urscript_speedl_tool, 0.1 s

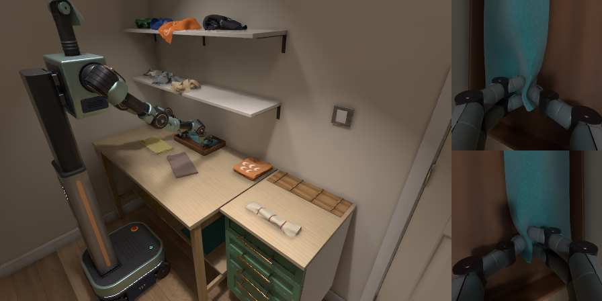R -143 780 1545, 18 80 58, 60 -56 58, 1, tips 0 -9 145, 12 8 146, -12 10 146. L -299 780 1704, 59 79 16, -60 56 -58, 2, tips 0 10 145, 12 -9 146, -12 -10 146. Base. Camera 816, -1 48 88, 100 3 0

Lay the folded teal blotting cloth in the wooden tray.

speedl(in_tool([0.000, 0.000, 0.000, 0.00, 0.00, 0.00]), a=5) # right
rq_move(255) # right
set_thumb([0.000, 0.000, 0.000]) # right
set_index([0.000, 0.000, 0.000]) # right
set_middle([0.000, 0.000, 0.000]) # right
speedl(in_tool([0.000, 0.000, 0.000, 0.00, 0.00, 0.00]), a=5) # left
rq_move(255) # left
set_thumb([0.000, 0.000, 0.000]) # left
set_index([0.000, 0.000, 0.000]) # left
set_middle([0.000, 0.000, 0.000]) # left
set_base([0.000, 0.000, 0.00])
